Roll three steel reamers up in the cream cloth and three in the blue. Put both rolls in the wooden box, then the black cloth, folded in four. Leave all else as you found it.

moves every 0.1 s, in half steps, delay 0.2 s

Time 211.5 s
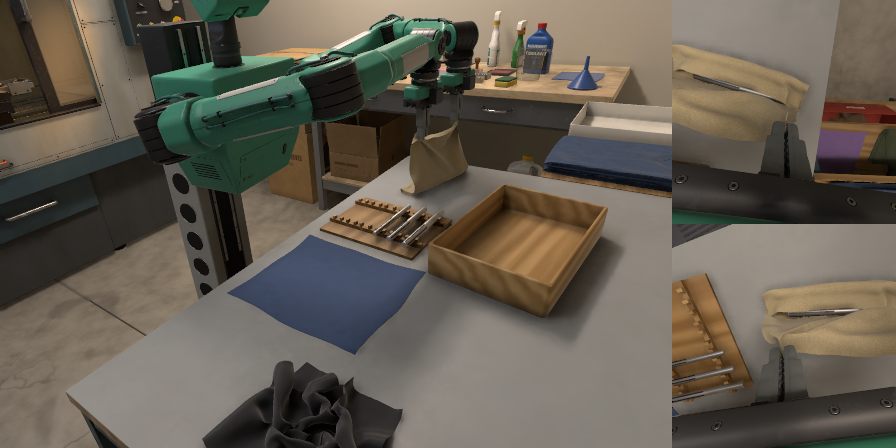C529 R551590528499600500567500574003e496542452 L579591559500600499568500573002e543539645

hold
hold
hold
hold
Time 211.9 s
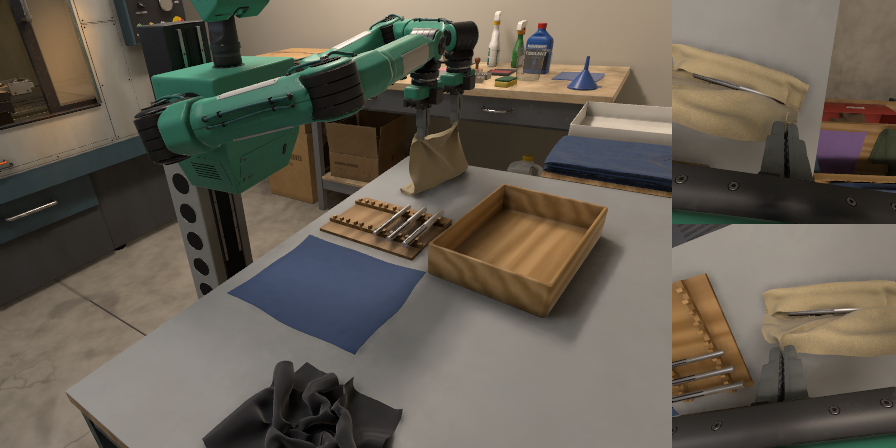C529 R551590528499600500567501574003e496542452 L579591559500600499568500573002e543539645

hold
hold
hold
hold
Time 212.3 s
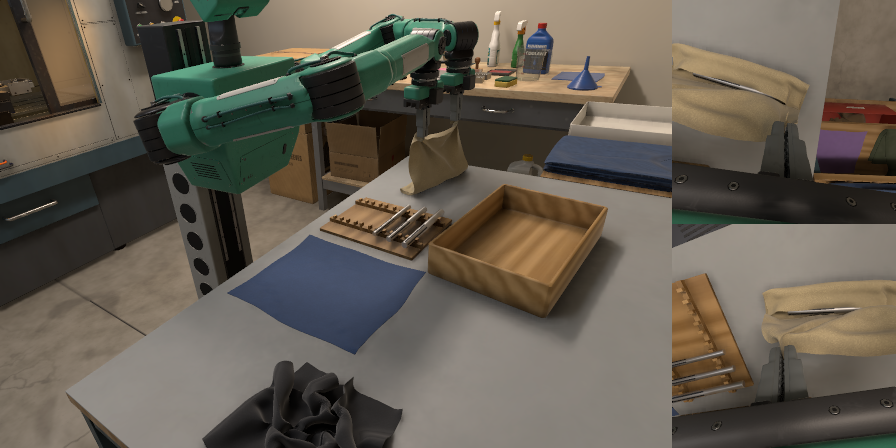C529 R551590528499600500567501574003e496542452 L579591559500600499568500573002e543539645

hold
hold
hold
hold
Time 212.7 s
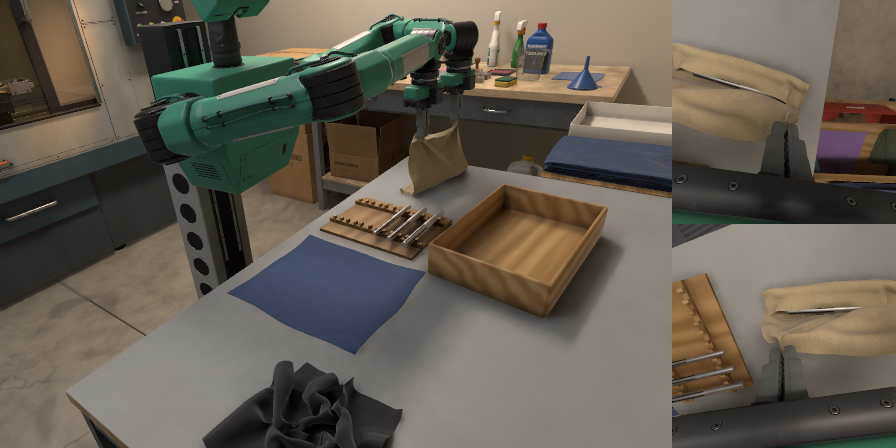C529 R551590528499600500567501574003e496542453 L579591559500600499568500573002e543539645

hold
hold
hold
hold
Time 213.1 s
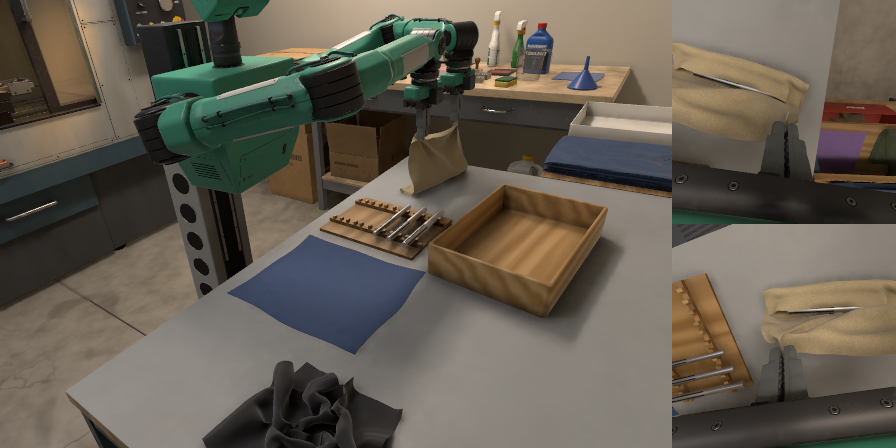C529 R551590528499600500567501574003e496542453 L579591559500600499568500573002e543539645

hold
hold
hold
hold
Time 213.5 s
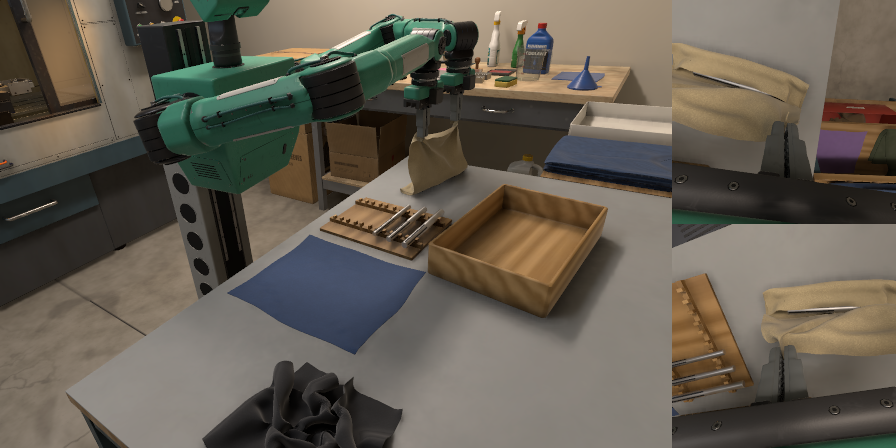C529 R551590528499600500567501574003e496542453 L579591559500600499568500573002e543539645

R493500504 L494500501
R488502509 L489502507
R479504517 L483504514
R473508525 L478506520
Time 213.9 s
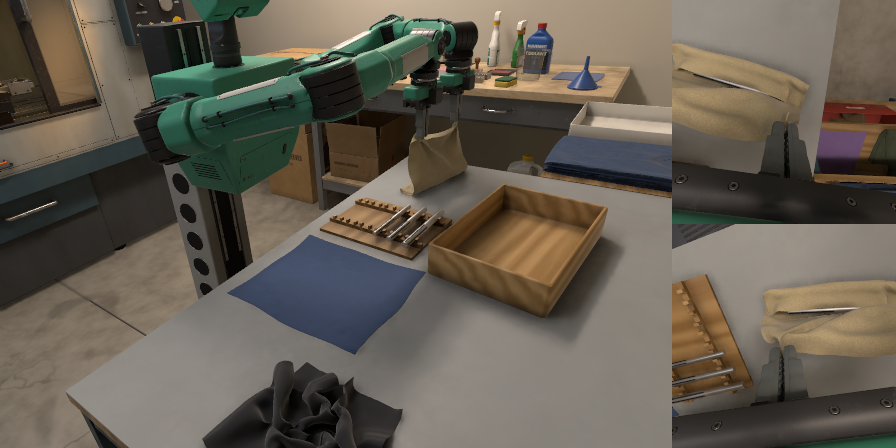C529 R550590529499600500567501574003e496542453 L579592559500600499568500573002e543539646

R466514531 L475510524
R462518532 L472514527
R464520531 L470518528
R467522533 L469520526
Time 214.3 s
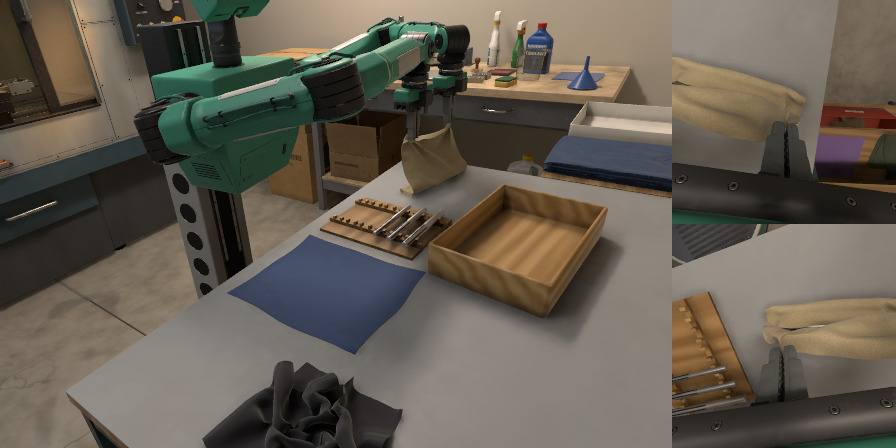C529 R543594536500600500567501574003e496543454 L573595565500600499568500573002e540543652

R468526530 L473524525
R469528526 L475526524
R473530523 L475528522
R476530522 L476530520e484514520
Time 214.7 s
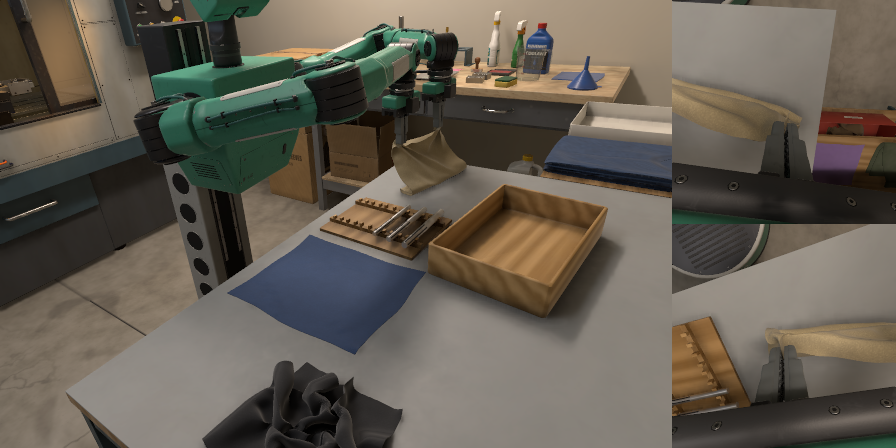C529 R537599541499600500567501574003e498545457 L568600570500600499568500573002e536547658

R480530519 L480530519
R481530515 L481530517
R483530514 L483532516
R485530514 L483532514
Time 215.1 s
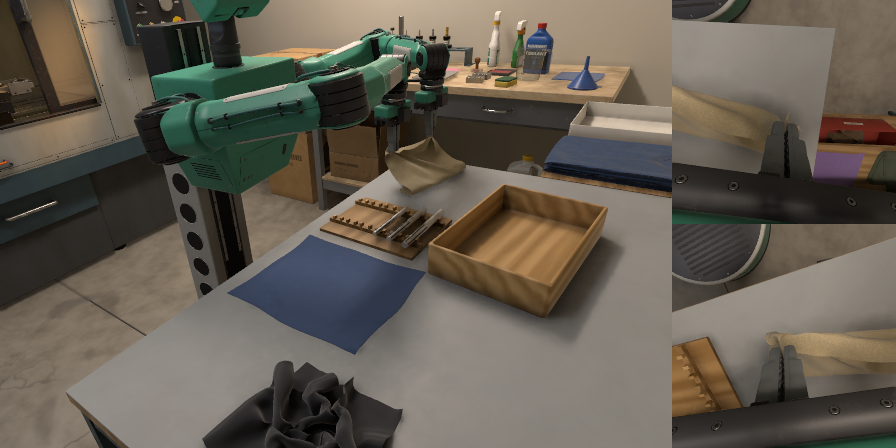C529 R533606546499600500567501574003e499549459 L564607574500600499568501573002e533551663

R484530512 L483530514
R486530511 L484530512
R490528509 L490530509
R491528506 L492530508
